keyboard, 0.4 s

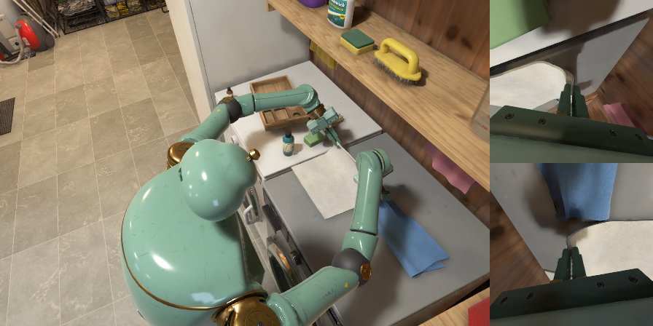R 341 892 626, 28 90 34, -84 40 -37, 5. L 258 899 826, 53 68 -50, 83 -55 12, 5. Base. Camera 1831, -8 77 64, 99 10 0

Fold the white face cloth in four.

R> d7 f6 w2 z2 L> d7 f6 w3 l1 z2
